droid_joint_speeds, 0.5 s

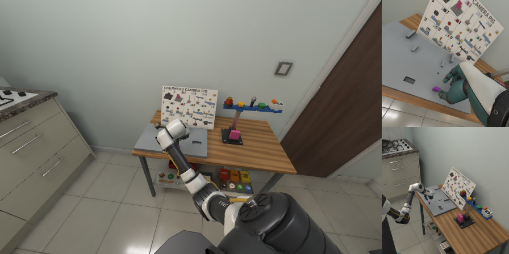R joints 26 12 98 -15 -93 49, 529 -378 91, 5 3 -100, 59 -81 1, 12, tips 15 28 124, 15 65 126, 6 44 74, -10 40 66, -21 39 60. Torso joints 295. Base. Head -41 36. Camera 95 -61 645, 56 -53 -63, -66 -75 5

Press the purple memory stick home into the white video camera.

[0.00, 0.00, -0.03, 0.02, 0.04, -0.20, 0.88, 0.000, 0.000, 0.000, 0.000, 0.000, 0.000, 0.000, 0.000, 0.000, 0.000, 0.000, 0.000, 0.000, 0.000, 0.000, 0.000, 0.000, 0.000, 0.000, 0.00, 0.00]
